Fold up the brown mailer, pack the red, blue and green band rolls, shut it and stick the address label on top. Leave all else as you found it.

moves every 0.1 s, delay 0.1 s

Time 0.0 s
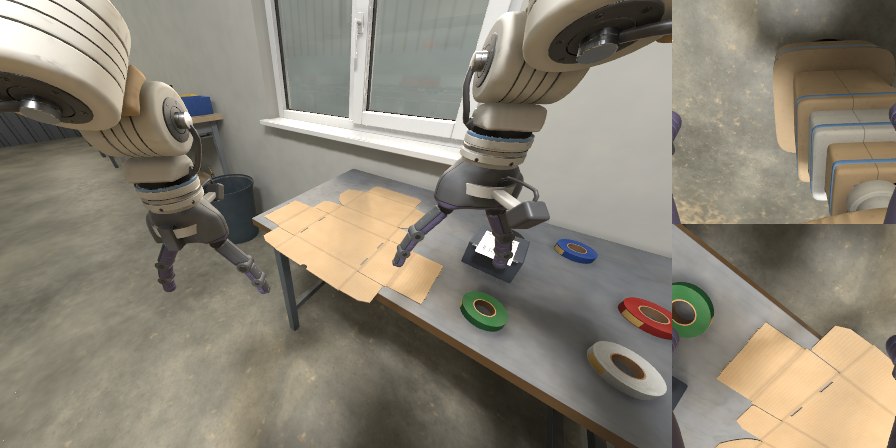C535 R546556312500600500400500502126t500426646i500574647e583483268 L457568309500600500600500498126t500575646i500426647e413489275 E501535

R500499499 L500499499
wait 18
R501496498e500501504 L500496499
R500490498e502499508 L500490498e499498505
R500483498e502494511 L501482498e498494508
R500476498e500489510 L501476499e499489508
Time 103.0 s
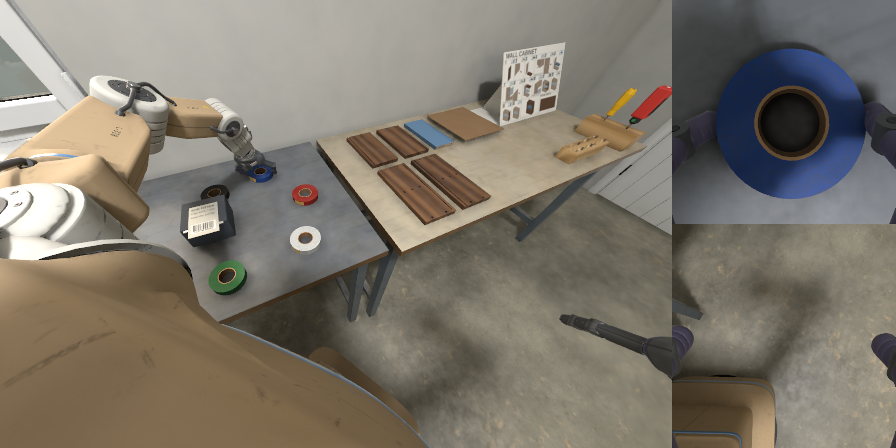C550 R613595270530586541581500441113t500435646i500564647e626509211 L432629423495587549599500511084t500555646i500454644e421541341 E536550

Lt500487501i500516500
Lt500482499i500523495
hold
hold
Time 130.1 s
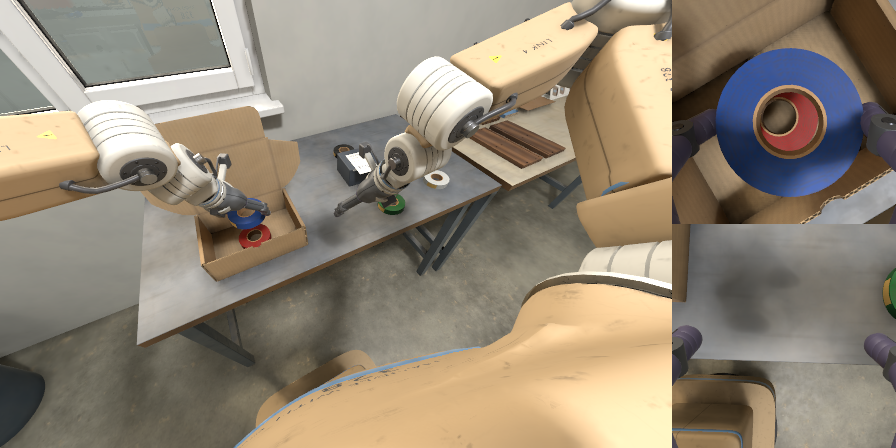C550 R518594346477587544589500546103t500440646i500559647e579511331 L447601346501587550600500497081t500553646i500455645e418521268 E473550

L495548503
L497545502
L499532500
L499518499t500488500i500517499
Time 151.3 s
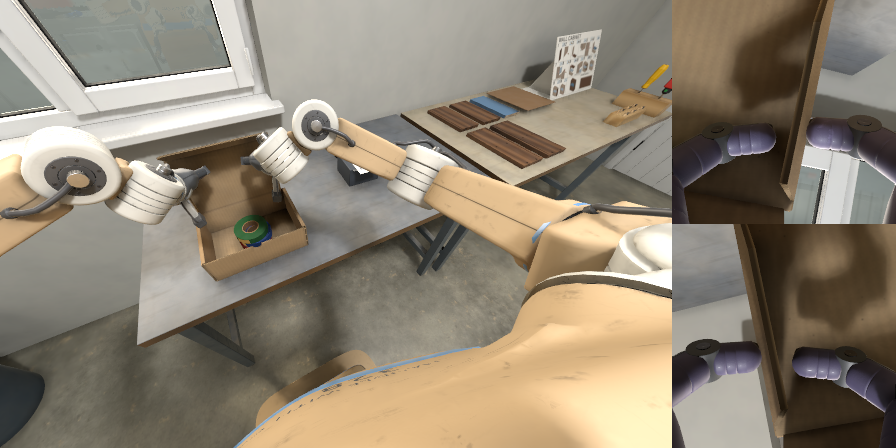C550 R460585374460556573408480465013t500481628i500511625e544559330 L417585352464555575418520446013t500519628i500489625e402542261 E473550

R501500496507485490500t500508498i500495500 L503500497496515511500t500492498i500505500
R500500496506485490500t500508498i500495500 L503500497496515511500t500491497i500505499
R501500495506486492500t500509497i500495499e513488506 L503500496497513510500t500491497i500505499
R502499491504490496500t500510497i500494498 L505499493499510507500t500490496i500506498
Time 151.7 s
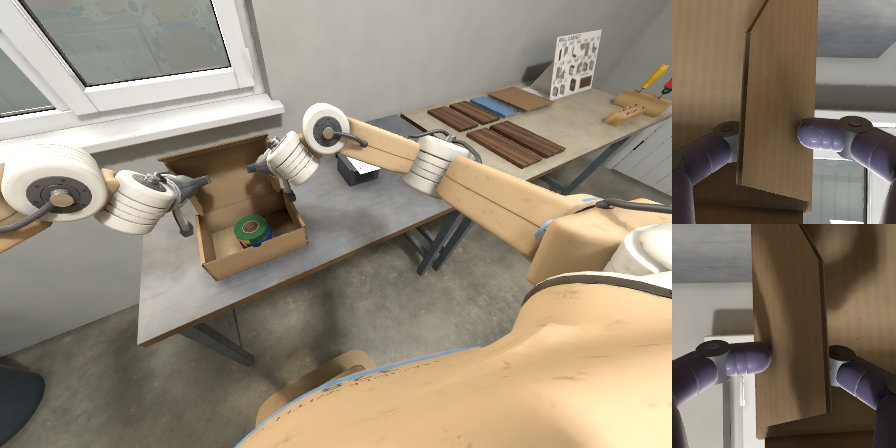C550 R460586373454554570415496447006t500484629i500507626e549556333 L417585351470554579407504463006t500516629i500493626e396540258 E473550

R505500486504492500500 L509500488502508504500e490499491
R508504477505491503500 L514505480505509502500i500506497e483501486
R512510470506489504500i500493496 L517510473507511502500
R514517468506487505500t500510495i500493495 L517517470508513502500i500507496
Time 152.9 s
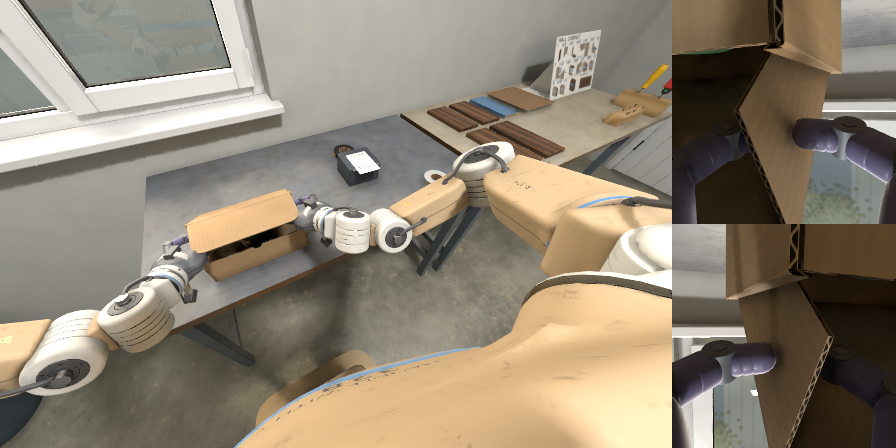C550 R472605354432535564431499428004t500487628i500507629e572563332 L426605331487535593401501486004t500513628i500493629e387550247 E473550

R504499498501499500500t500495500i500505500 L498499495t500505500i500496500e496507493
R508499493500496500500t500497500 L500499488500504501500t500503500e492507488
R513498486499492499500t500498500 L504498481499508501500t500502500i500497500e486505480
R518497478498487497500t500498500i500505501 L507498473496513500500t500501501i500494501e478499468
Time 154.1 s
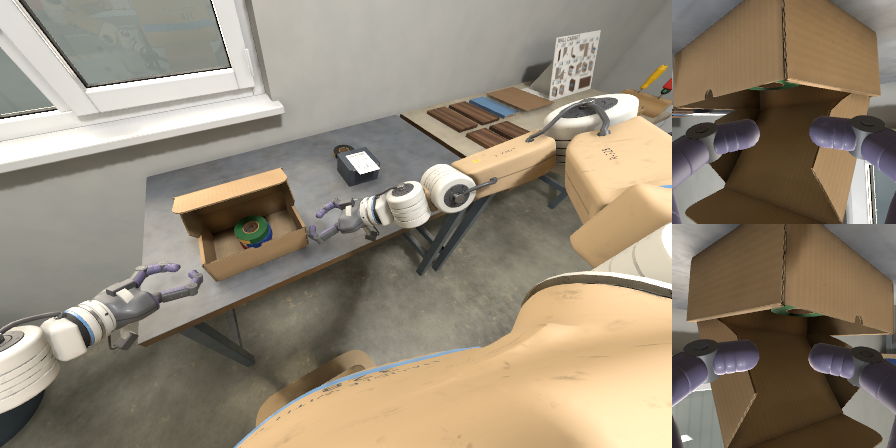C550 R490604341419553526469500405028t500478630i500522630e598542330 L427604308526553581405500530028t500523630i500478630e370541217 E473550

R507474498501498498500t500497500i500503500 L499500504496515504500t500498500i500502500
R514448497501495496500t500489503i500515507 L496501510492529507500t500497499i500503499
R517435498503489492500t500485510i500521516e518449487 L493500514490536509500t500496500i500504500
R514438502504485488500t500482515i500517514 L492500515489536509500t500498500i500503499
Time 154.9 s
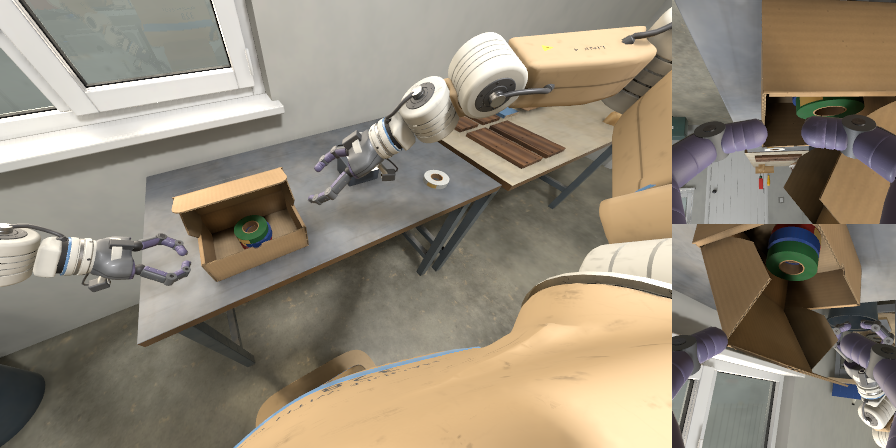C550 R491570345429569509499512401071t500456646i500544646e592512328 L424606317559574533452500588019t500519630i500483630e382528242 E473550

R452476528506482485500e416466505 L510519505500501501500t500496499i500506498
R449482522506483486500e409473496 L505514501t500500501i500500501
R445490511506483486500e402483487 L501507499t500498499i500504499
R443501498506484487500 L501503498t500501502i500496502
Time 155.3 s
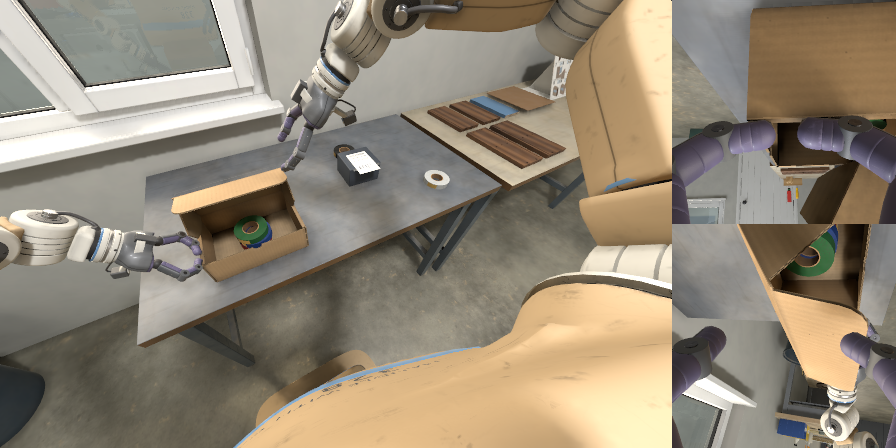C550 R472562356444583498528517405072t500455646i500544646e557500327 L427612320560574530455500589011t500515628i500488628e384532245 E473550

R441508488505488490500 L501503498t500502503i500495503
R446512484503493494500 L501503498499500500500t500502504i500494504
R467516487501497497500 Lt500503504i500494504
R488518491499499498500 Lt500504504i500494504
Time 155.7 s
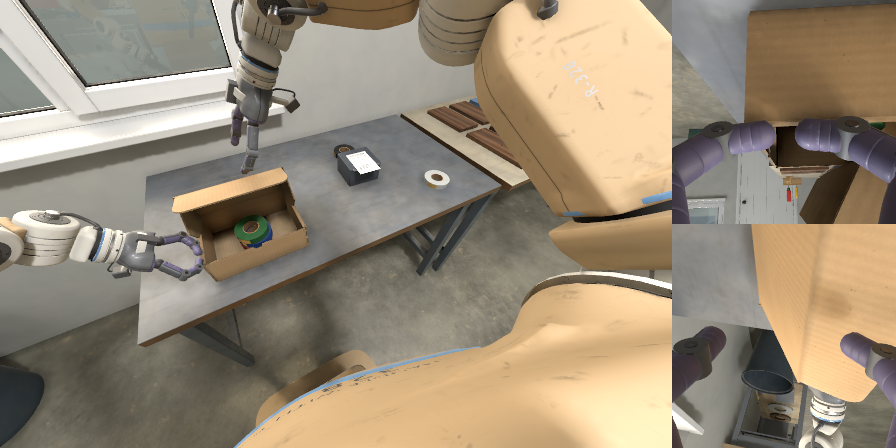C550 R452565352456589494544516411072t500455646i500544646e531503319 L427612320560574530455499589010t500514628i500487628e385532246 E473550

R503516493498501499500 Lt500504504i500494504
R508513490497501499500 Lt500505504i500493504
R512517481496500498500 Lt500505505
R515522472495500497500 Lt500506505i500492505
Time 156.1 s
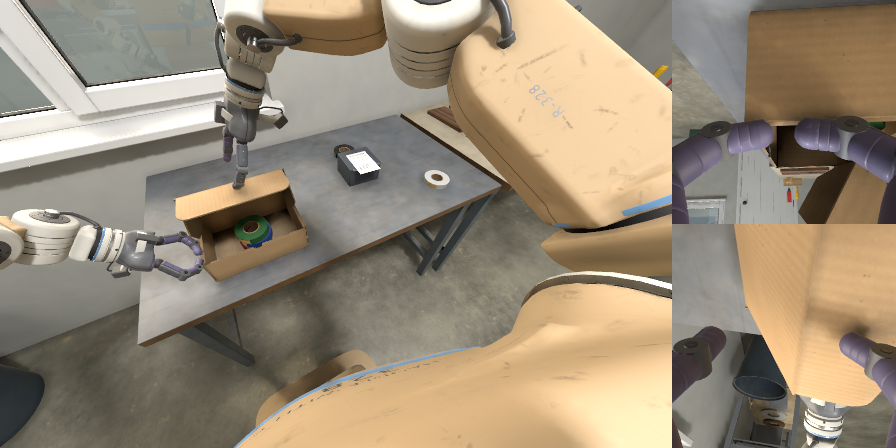C550 R450573348458591491545512411071t500455646i500543646e529507320 L427612320560574530455500589012t500514629i500486629e385531246 E473550

R517526470494500497500i500502501
R515527473494500497500 Lt500506505
R512526480498500499500 L502504498t500506505
R508524486506500503500 Lt500507505i500492505
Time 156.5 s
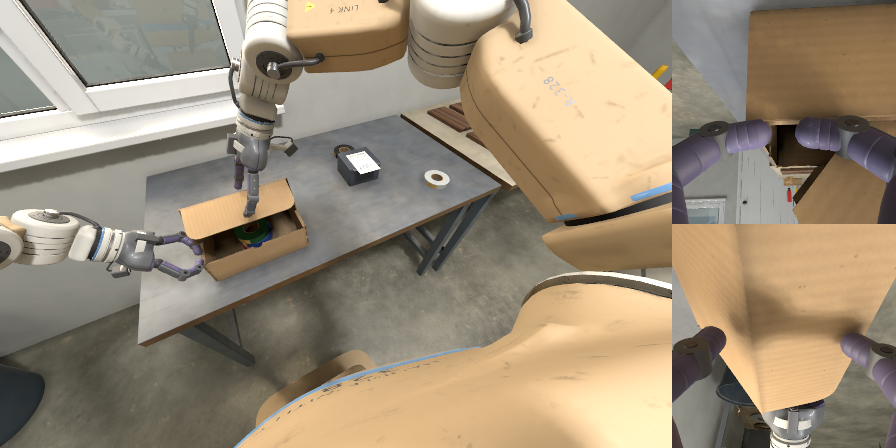C550 R455583337462591485545504411073t500455646i500544647e534509324 L427612320560574530455500589013t500515629i500485630e384531246 E473550

R505523495516500509500t500503500i500496500
R501521502523499514500t500506499i500490499e521506511
R497518509517499511500 Lt500507504
R494514514t500505500i500491499 Lt500508504
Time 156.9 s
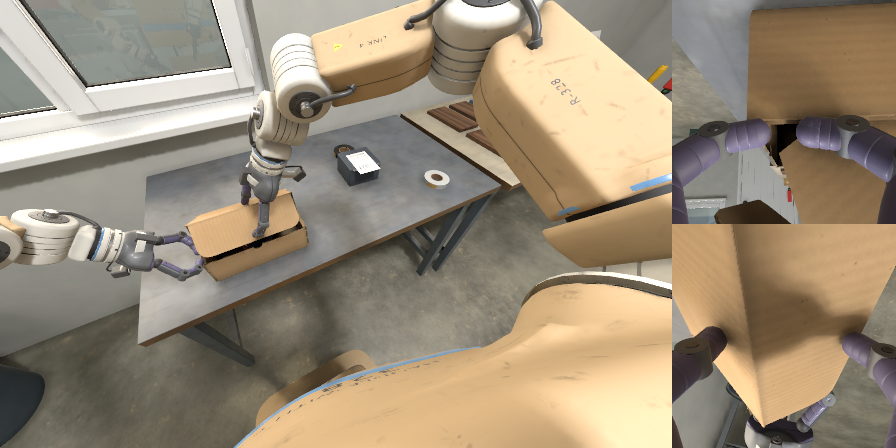C550 R456593335452588502544526414070t500457646i500544647e543512329 L427612320560574530455500589014t500515630i500485630e384531246 E473550

R491513520496501498500t500503500i500493499
R491512520491501494500t500502500i500494499 Li500492504
R494513513t500500499i500496500
R499515504500500500500t500498500i500498500
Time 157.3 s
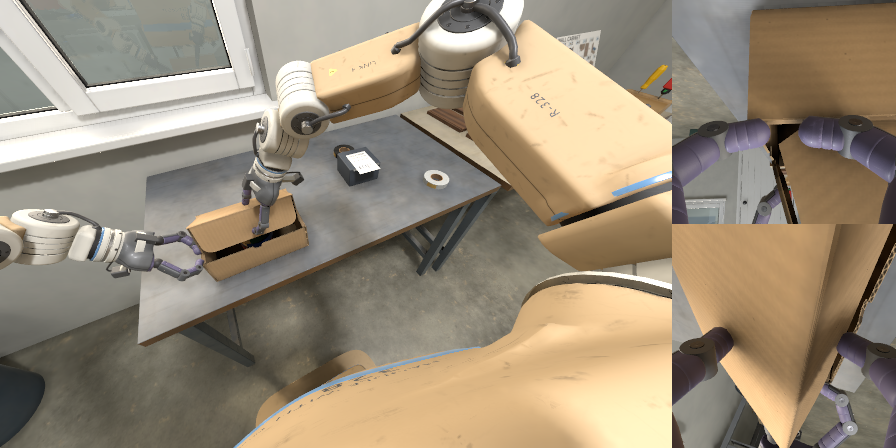C550 R453598342452588502543526414064t500461645i500541646e538517329 L427612320560574530455500589016t500517630i500484631e384531246 E473550

R502515499i500498500
R503512497500500500500i500498500
R503508497494501496500t500501500i500498500
R503506496488501492500t500500501i500498500
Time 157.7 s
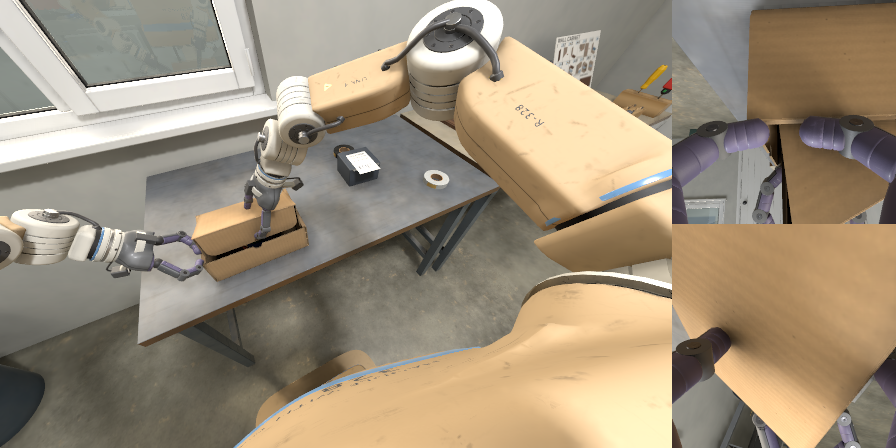C550 R453604342452588502544526414071t500458645i500546646e537521330 L427612320560574530455500589017t500517630i500484631e384531246 E473550

R505506494486501492500t500498501i500499500
R506507490488500493500t500499501i500497500
R507508489490500495500t500499501i500499500
R507508488491500496500t500497500i500503500 Lt500505504
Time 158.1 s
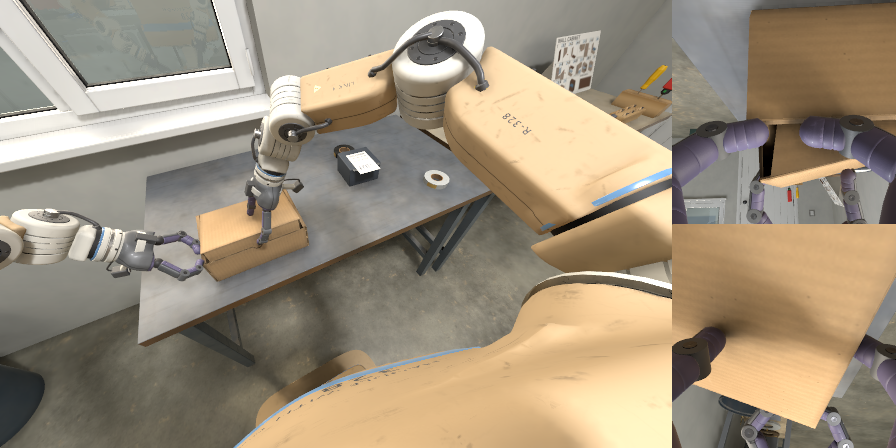C550 R455606339460591488545508411076t500454646i500546646e533523328 L427612320560574530455500589017t500517630i500483631e384531246 E473550

R506507491493500497500t500496500
R504505494496500497500t500496500i500503500
Li500494504
R502502498498500499500 Lt500505504
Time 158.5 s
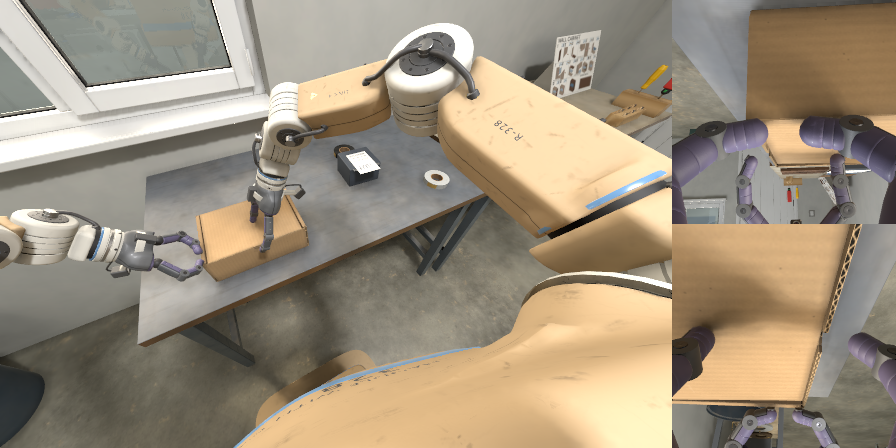C550 R456609336463591482545501411085t500448646i500549646e532525328 L427612320560574530455500589017t500517630i500483631e384531246 E473550

hold
Rt500502501
hold
Rt500503501 Li500495504
R503500498 L500503497t500504504
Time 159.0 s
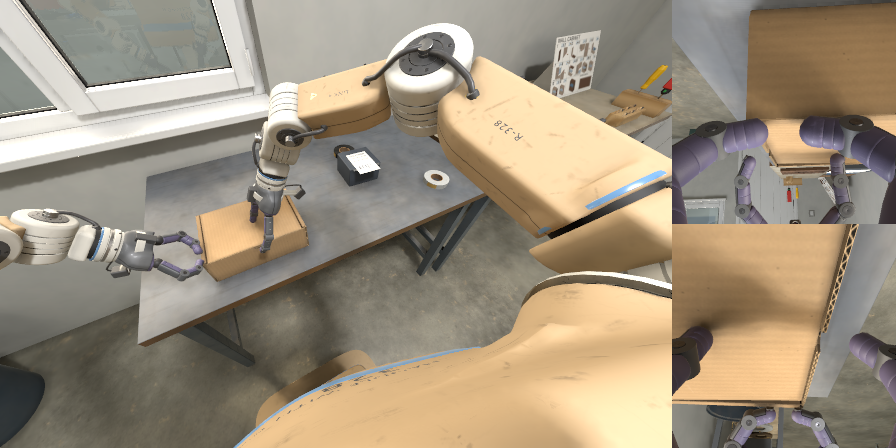C550 R456609336463591482545501411086t500447646i500550647e532525328 L427612320560574530455499589017t500517630i500483631e384531246 E473550

R506488498 L491490493
R510473498t500504500 L481475487i500495503
R511461497t500502500 L478459481t500500499i500500499
R515463498498502500500t500505499i500494499 L480455481500498500500t500496496i500505496
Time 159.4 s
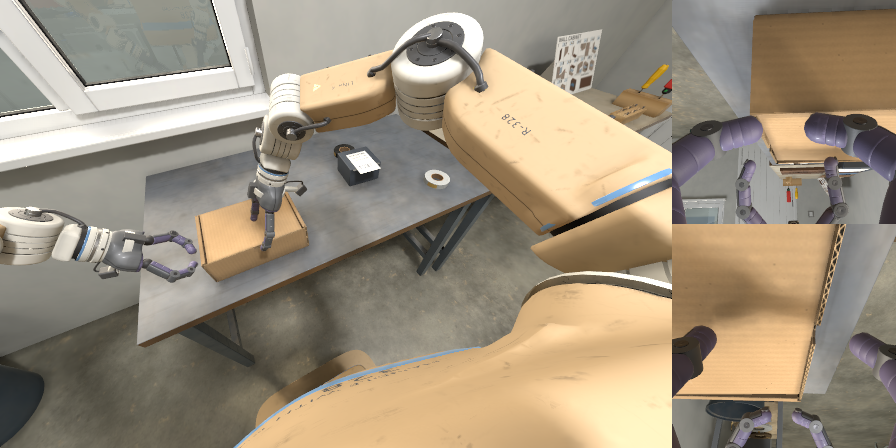C550 R458604335463591481545499411083t500450647i500550646e535521328 L423607317559575530455500589025t500521634i500479634e383528242 E473550

R525477508492510505500t500510493i500488491 L489469508498491502500t500493495i500509495
R536491519485519510500t500510492i500487489 L497487540495482505500t500496498i500504498
R543501526481524512500t500508492i500487487e567524520 L504499559494477507500t500499499i500504498
R544502526480525513500t500511489i500489491 L505500558495476507500t500497498i500507496
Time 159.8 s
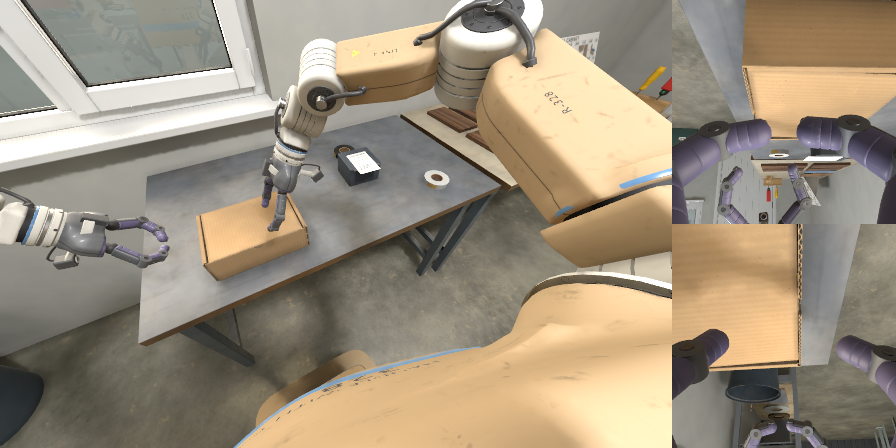C550 R469594340452584477528490405059t500461640i500536637e559521336 L417596324550578536440501580012t500515630i500486630e386521245 E473550

R542500522481524513500t500510492i500489495 L503498535498484504500t500501500i500501500
R542500522481525513500i500491498 Lt500501501i500498502
R541500522481525512500t500503498 Li500496503
R541501523481525513500t500503499i500495500
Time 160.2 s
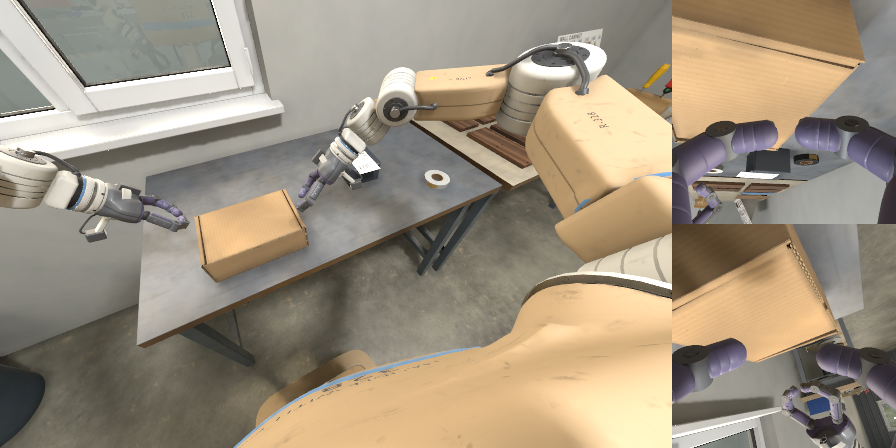C550 R486595350429567478497466406036t500471631i500524631e586534334 L417596336540582541427501568011t500515630i500487630e391522250 E473550

R541501523482524513500t500505500i500495500
R542501524481525513500t500506500
R541500524481525513500 L500499499
R541500523481525513500t500503500
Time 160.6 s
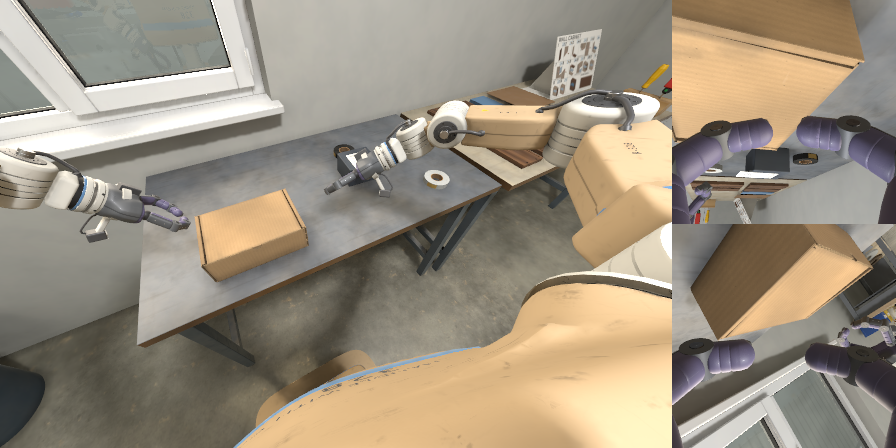C550 R500595359414550488477443421026t500476630i500519631e601541328 L417596336539582542427501568013t500515630i500486631e390522250 E473550

R540500523482525513500t500503500e528512478
R540500523482525513500t500503500e524509479
R541501523482526513500t500500499i500496499e520508481
R541501523481525513500t500499500i500499500e517505483
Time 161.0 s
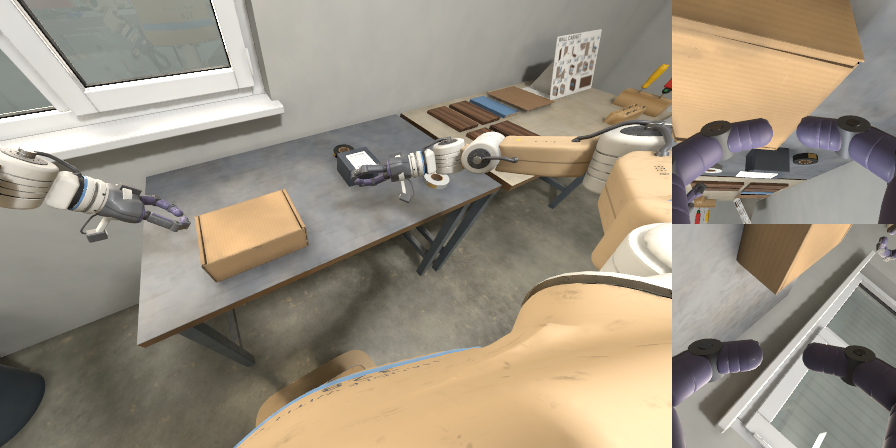C550 R519595372406532513466418455021t500481630i500518631e616547317 L417596337539582542427500568013t500515630i500486631e390522251 E473550

R541500523481525513500t500501500
R540500523482525513500
R538502524482526513500i500501500
R534507526482525513500
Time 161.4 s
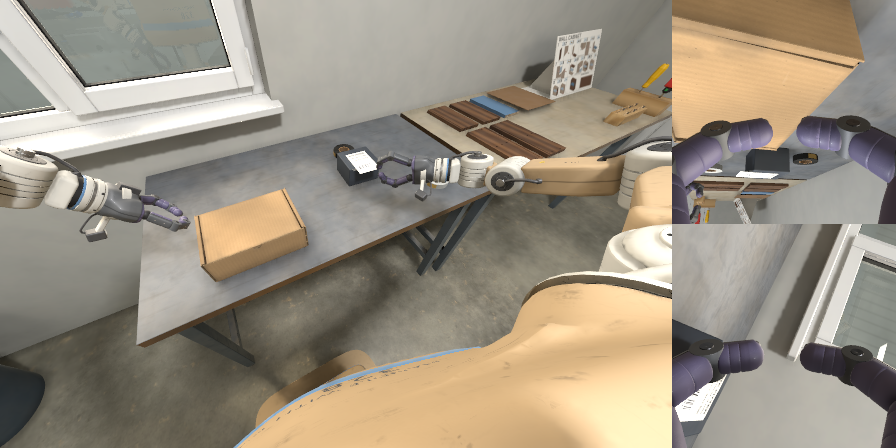C550 R534595381409523536471405486019t500481630i500517630e621547312 L417596337539582542427501568013t500515630i500486631e390522251 E473550

R524515528483523512500
R512524528485521511500
R496531524491513506500
R484533519497506502500
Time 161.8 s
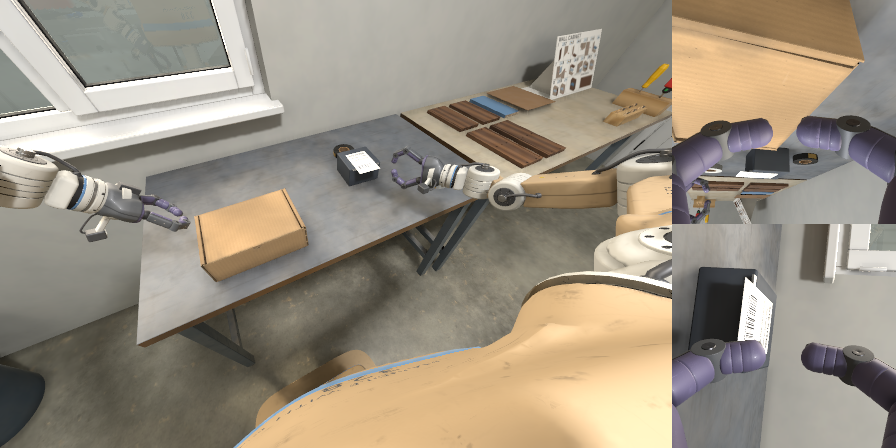C550 R545603395423520560490403520019t500481630i500518630e617555313 L417596337539582542427500568013t500515630i500486631e390522251 E473550

R485520510
R492508502
hold
hold
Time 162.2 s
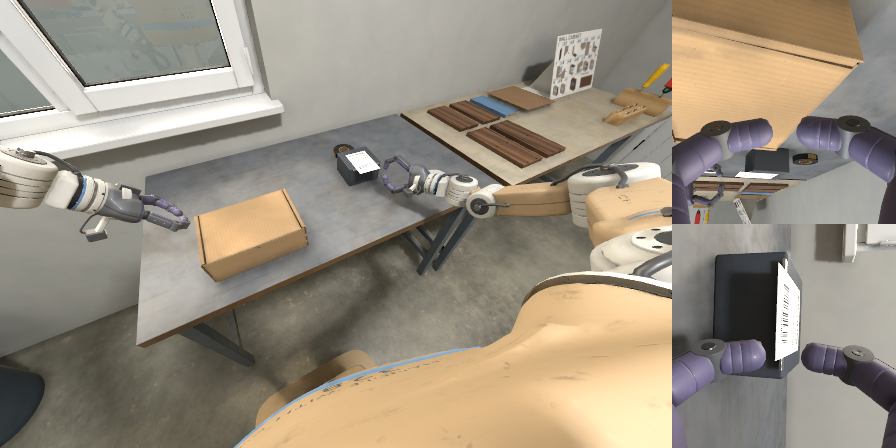C550 R541611399424520562491403521019t500481630i500518630e613560315 L417596337539582542427500568013t500515630i500486631e390522250 E473550

hold
hold
R499498499 L499499498
R499497499 L499500498
hold
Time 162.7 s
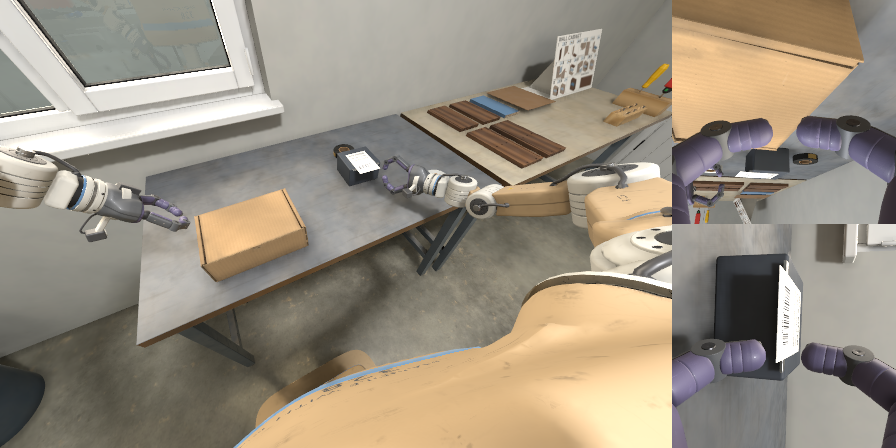C550 R541611399424521562491403521019t500481630i500518630e613560316 L417596337539582542427500568013t500515630i500486631e390522251 E473550

L499499498
hold
hold
R482506506501499501500
R468513513502499501500
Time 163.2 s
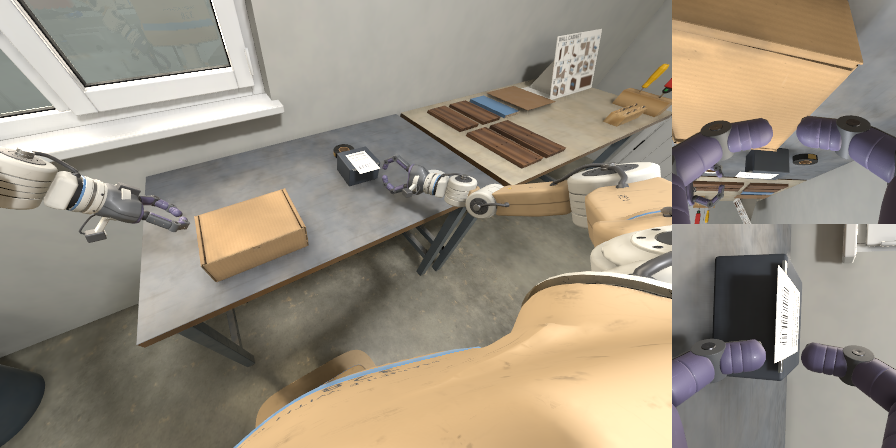C550 R541611400424520562491403521019t500481630i500518630e613560316 L416596337539582542427500568013t500515630i500486631e390522251 E473550

R470511517
R483503518t500505500i500495500
R492498513
R496498507500500500500t500504500i500495500
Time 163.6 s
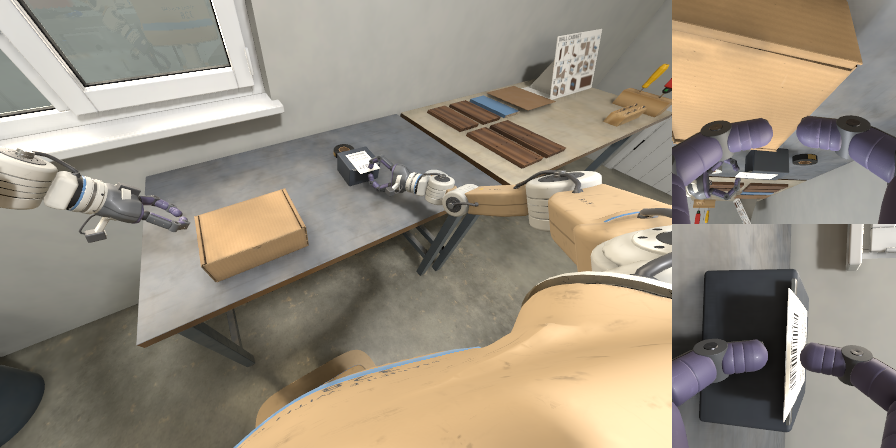C550 R530615407423519561491402519015t500484630i500516630e602567320 L417596336539582542427500568013t500515630i500486631e390522250 E473550

Rt500503500i500495500
Rt500503500i500495500
Rt500503500i500495500
Rt500504500i500495500
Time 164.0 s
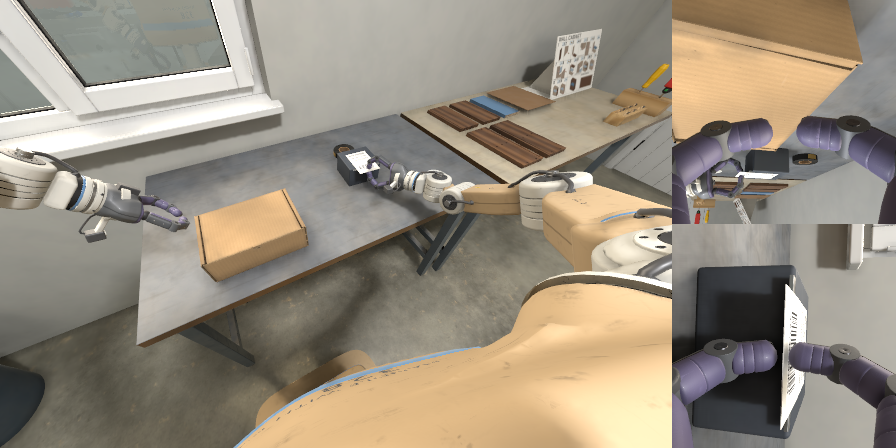C550 R530615408423519561491402519004t500489630i500509631e600568321 L417596336539582542427500568013t500515630i500486631e390522250 E473550

Rt500504500i500499500
Rt500504500i500501500
Rt500504500
R499498499t500500499i500495498
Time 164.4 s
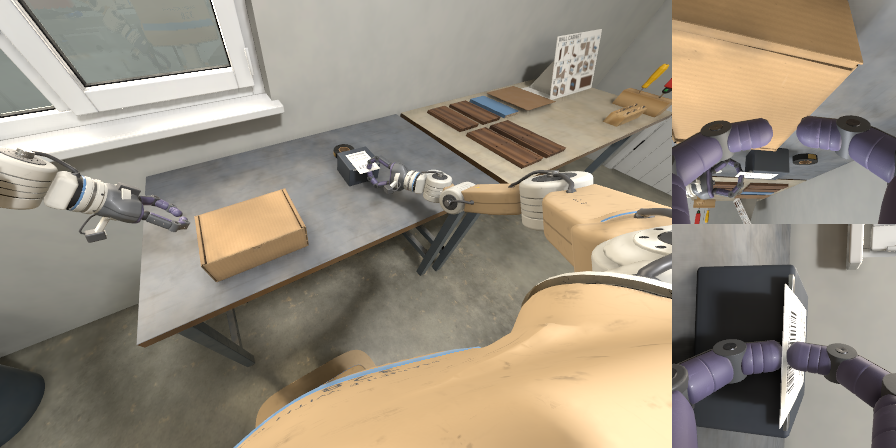C550 R530615408423519561491402519000t500493630i500510631e600568321 L417596337539582542427501568013t500515630i500486631e390522251 E473550

Rt500502497i500491495
Rt500504496i500488493
R499497499i500489494
R499494499496500499500
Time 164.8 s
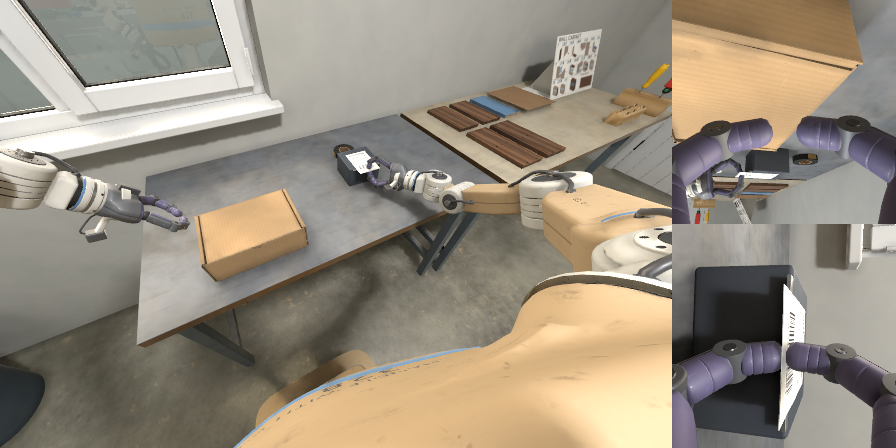C550 R530615409423518561492402519000t500493629i500508630e600568321 L417596337539582542427500568013t500515630i500486631e390522251 E473550

R499489499493500497500
R499482500490500495500
R499476501488500495500e508468507
R499471501489500495500
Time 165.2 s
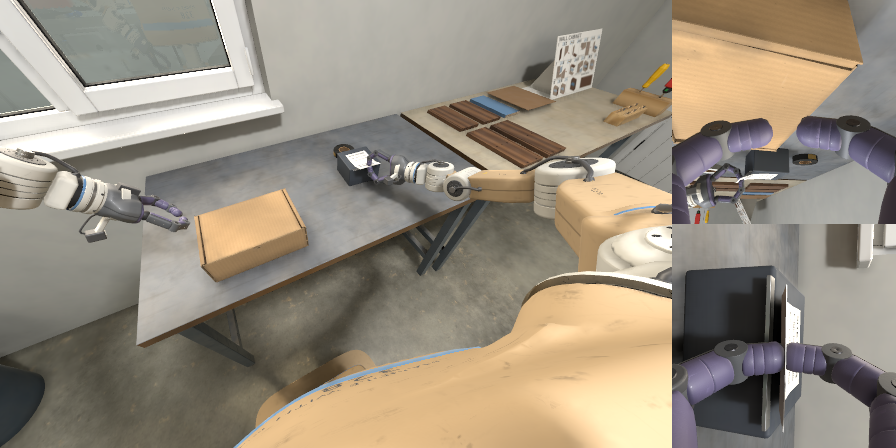C550 R529610409424528559487405529000t500493629i500506630e603562322 L417596336539582542427501568013t500515630i500486631e390522250 E473550

R500468501492500496500
R500465500
R497463497500500500500
R483467485
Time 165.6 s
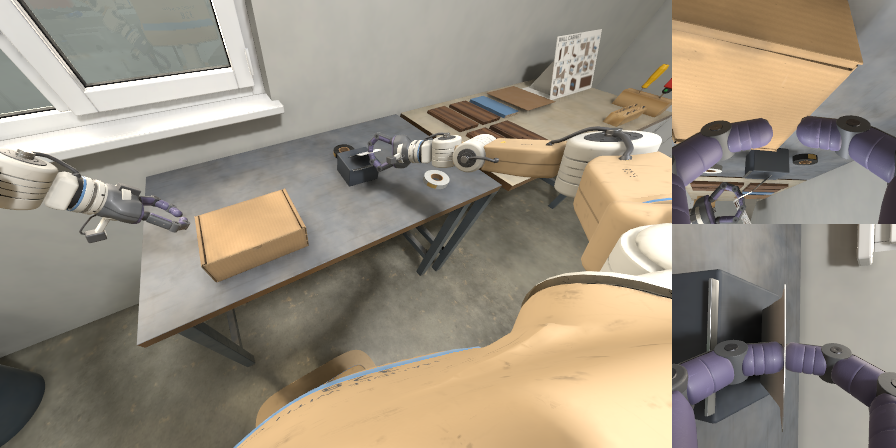C550 R529596410426536556484409538000t500493629i500506630e607549323 L417596336539582542427501568013t500515630i500486631e390522250 E473550

R468473472501499500500
R458481465501499500500
R456488463502499501500e493500505
R455494463e488502508
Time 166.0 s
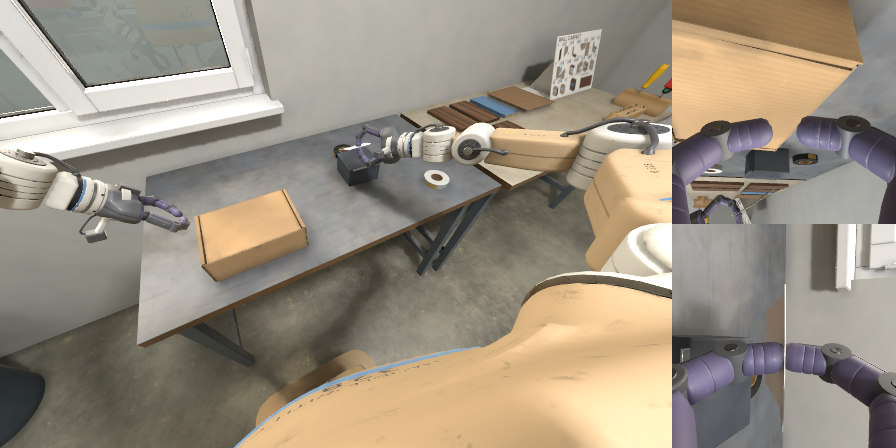C550 R514588397425535556484408536000t500493629i500506630e608547323 L417596337539582542427501568013t500515630i500486631e390522251 E473550

R455497462501498501500
R455498462
R454499461501499501500
R455499462502499501500
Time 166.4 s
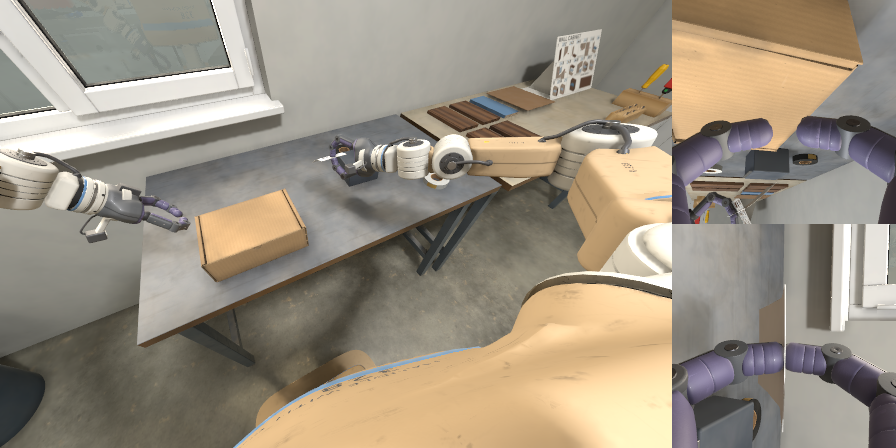C550 R495588382424534556484408535000t500493629i500506630e602550327 L417596337539582542427501568013t500515630i500486631e390522251 E473550

R455499462e469511513
R455498462501499500500e464508514
R456498463501499500500
R456500462501499500500
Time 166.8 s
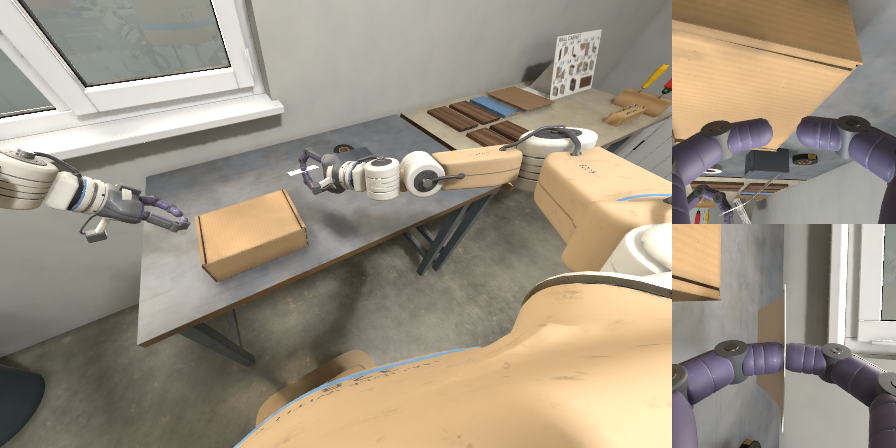C550 R477588367423532555484407533000t500493629i500506630e588554332 L417596337539582542427500568013t500515630i500486631e391522251 E473550

R456501462501499501500
R455502463501499501500e453517503
R457505463501499501500e451515500
R457509463e449516496
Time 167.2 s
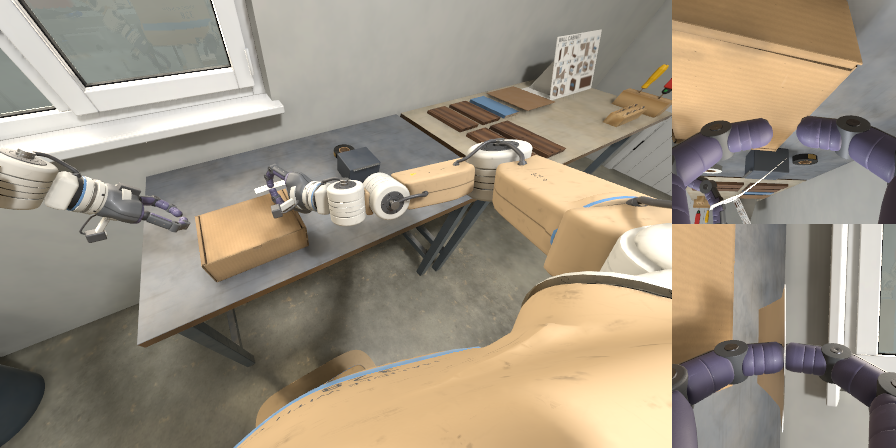C550 R459590352422531554485406532000t500493629i500506630e570561333 L417596337539582542427500568013t500515630i500486631e391522251 E473550

R460512465501499500500e451516492
R475508477
R491501491
hold
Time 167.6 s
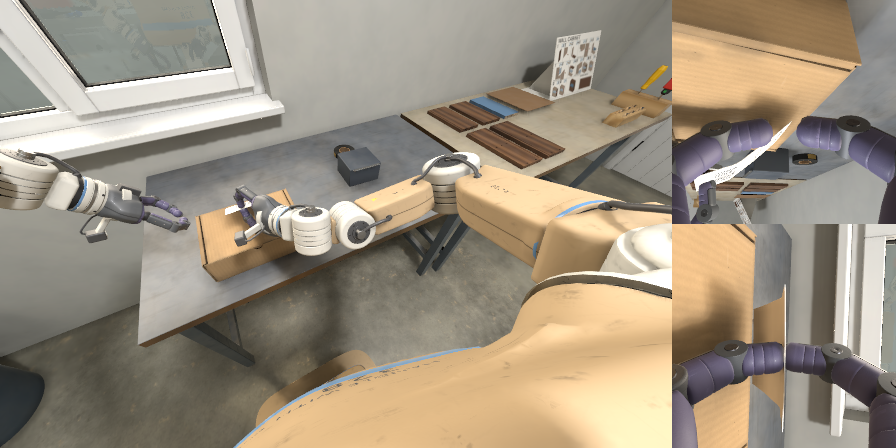C550 R448593343422531554484406531000t500493629i500506630e557566331 L417597337540582542427501568013t500515630i500486631e391522251 E473550

hold
hold
R501499499
R502505499498500499500 L507501504
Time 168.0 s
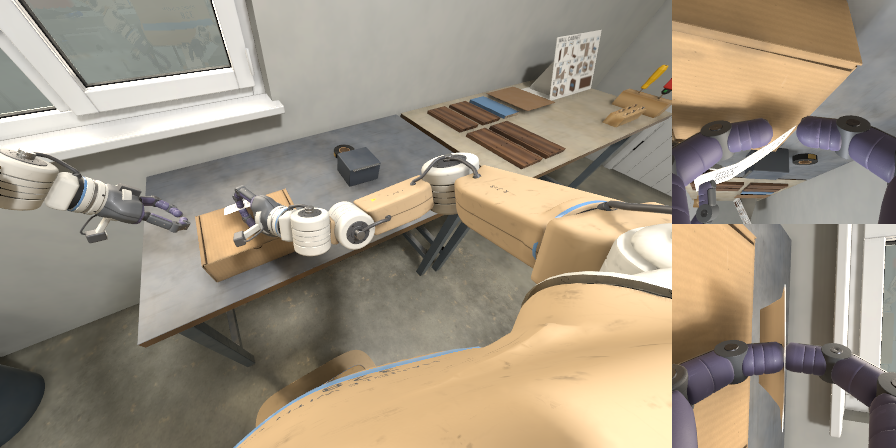C550 R447593343422531554484406531000t500493629i500506630e557566331 L417597337540582542427501568013t500515630i500486631e391522251 E473550

R502517500494501497500 L518504513
R502523500489501495500 L527507520
R502520498485500493500 L531509521500500501500
R502515497481499491500e494507496 L530509521
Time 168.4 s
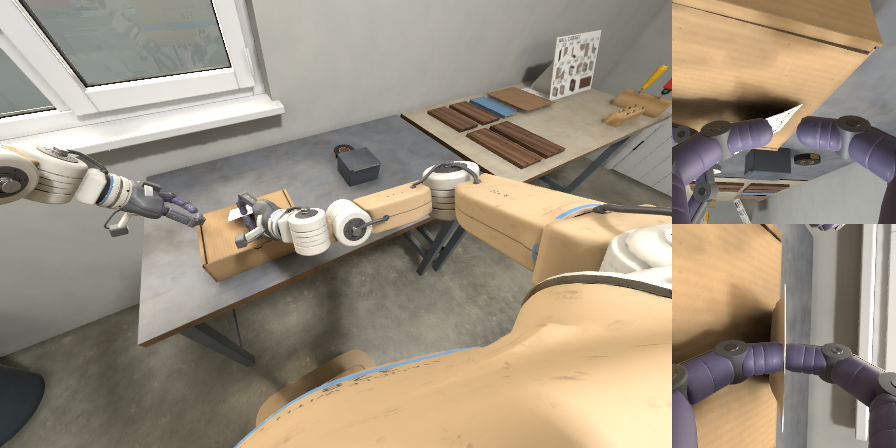C550 R448601342424543550479412543000t500493629i500506630e558570329 L426600344539582541427501568013t500515630i500486631e398525258 E473550

R502511498479500489500 L529509520
R503509498480500489500 L528512519
R502507498483500490500 L526518516
R502504498488500493500 L519521510
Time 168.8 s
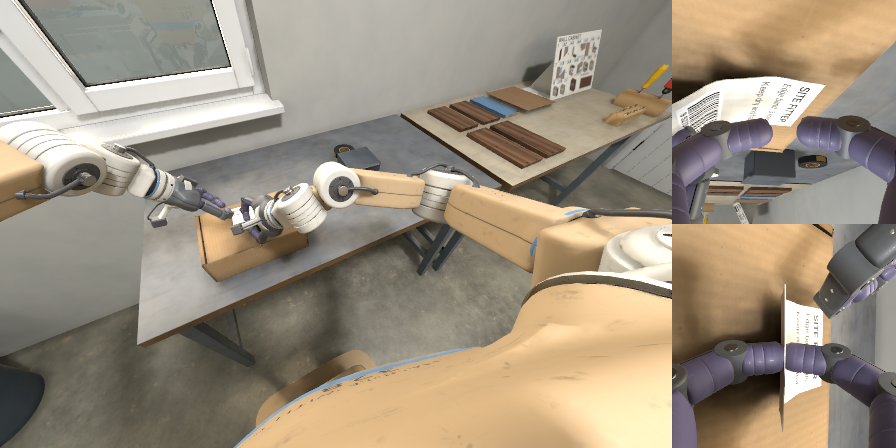C550 R448606342431564535469431565000t500493629i500506630e552570328 L437605352539582541427501568013t500515630i500486631e410531266 E473550

L510521504
L503519500
L500518498
Rt500502499i500495498 L500515497
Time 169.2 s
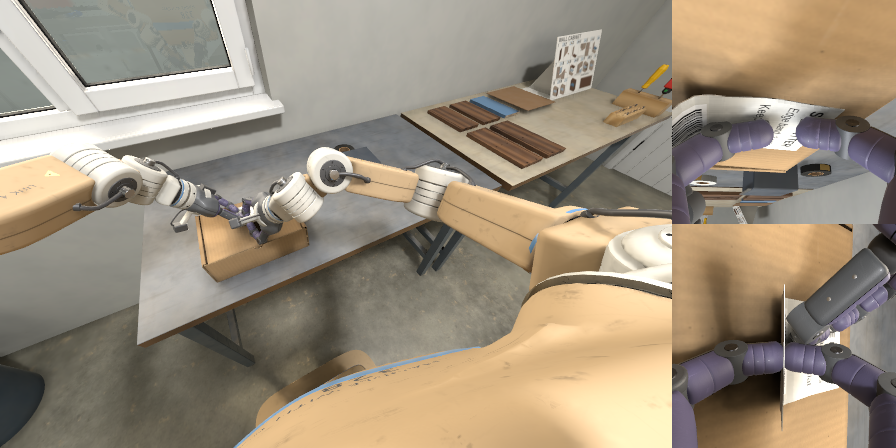C550 R449607342433568532467435568000t500493629i500506630e550569328 L439612354539582542427500568011t500514628i500486629e414537268 E473550

R500498499t500500499i500499500 L500515496499500501500t500501502
Rt500498499i500502499 Li500498503
R500497499t500496499i500504499 Li500497503
Rt500492501i500509500 Lt500500502i500500501
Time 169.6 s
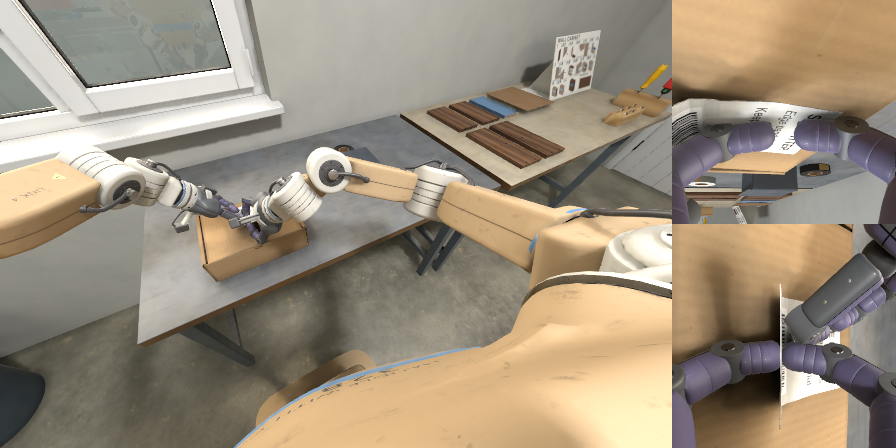C550 R448607342434568532466435568001t500490630i500507630e549569329 L439612355539582543427499568010t500514627i500487627e414538269 E473550

Rt500492501 Lt500498501i500504500
Rt500494500 Lt500497501i500506500
Rt500496499 Lt500497501i500506499
Lt500499503i500503501
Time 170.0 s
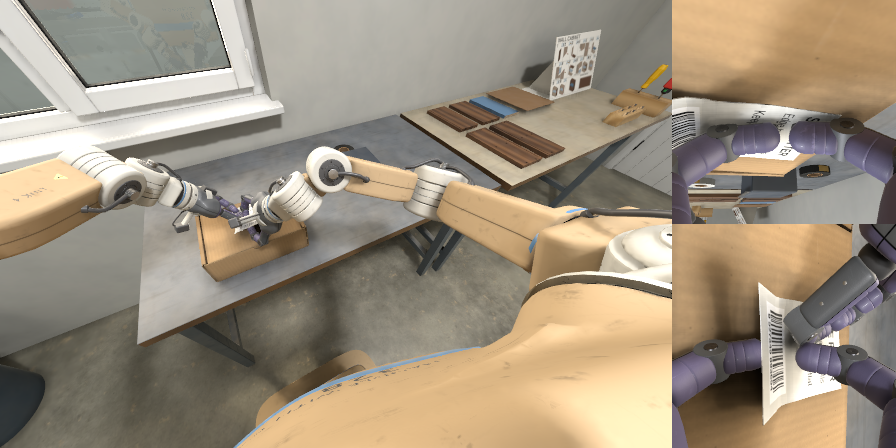C550 R448606342433568532466435568016t500482631i500515630e549569328 L439613355538582543427499568002t500510624i500491625e415538269 E473550

Rt500500498 Lt500501504i500500503
Lt500503505i500497504
Rt500502498 Lt500504506i500496505
R501497499t500503498 Lt500505506i500495505
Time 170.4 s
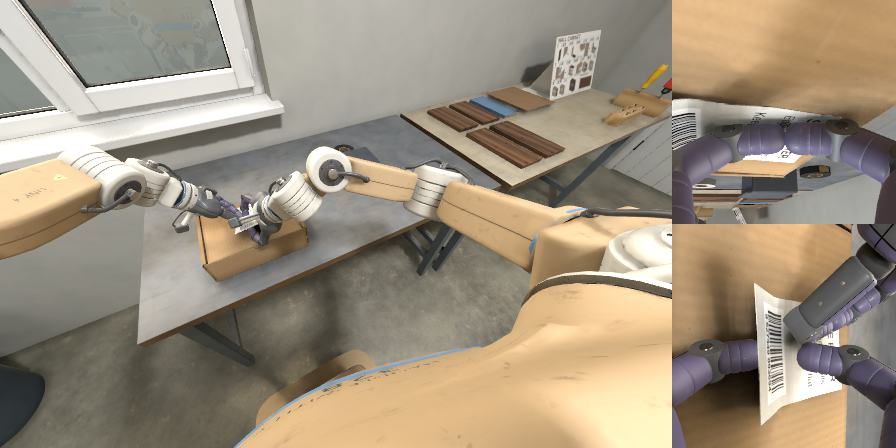C550 R448606342433568532466435568018t500480630i500515631e549569328 L439613355539582542427499568000t500508624i500493625e415538269 E473550

Li500494505
R502496497t500503498 Lt500506506
R504496493 Li500493505
R505496490t500503498
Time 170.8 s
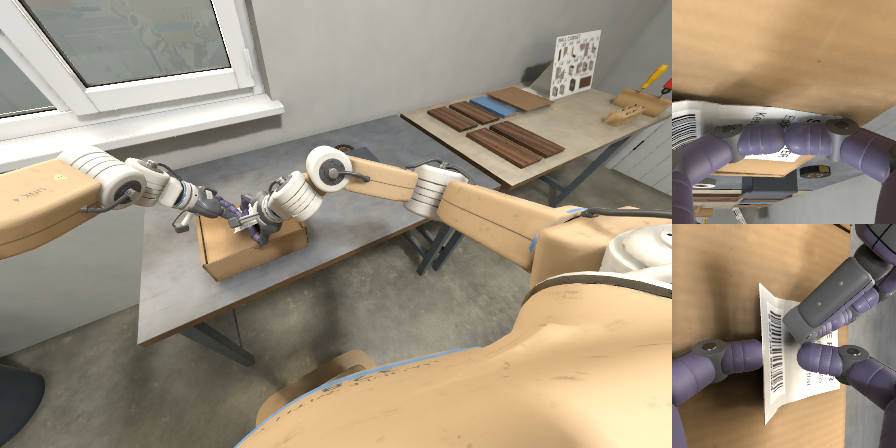C550 R449606341434568532466435568017t500482631i500515631e549568328 L439613355539582542427499568000t500508624i500493625e415538269 E473550

R506495488
R507494485
R509494483t500503496 Li500495505
R516489482t500502497e504495503
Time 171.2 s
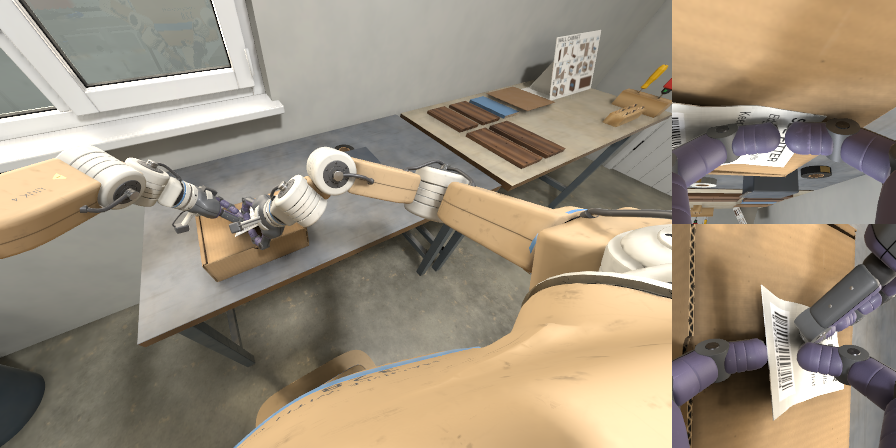C550 R451604336433567532467435568014t500485629i500515631e550569328 L439613355539582542427499568002t500509624i500490625e414538269 E473550

R527479486t500500501e510485509
R539474497e524471517 L500504496
R548477511e542465519 L501492495
R554482521e556472513 L508485487
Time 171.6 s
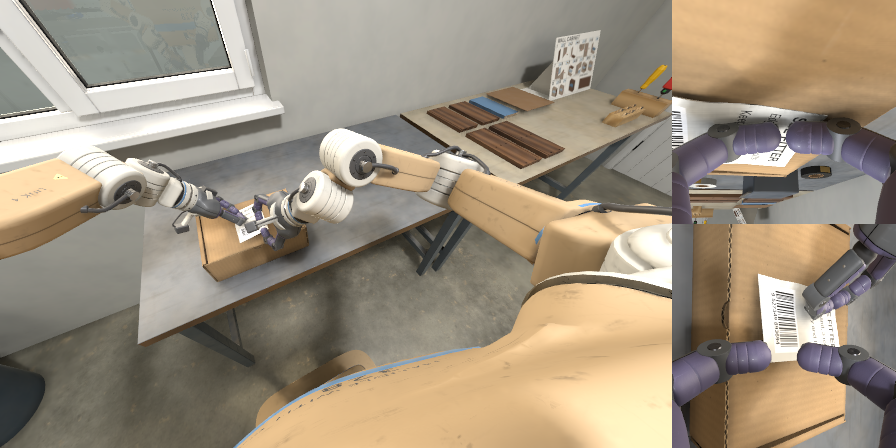C550 R466596335433567532467435568014t500485630i500515631e560560334 L439612354539583541427500568006t500511627i500489628e414537268 E473550

R556483523 L519483475i500497502
R554483522 L523491468t500502501i500498501
R554483522 L518503472e486495491
R554484524 L509513482
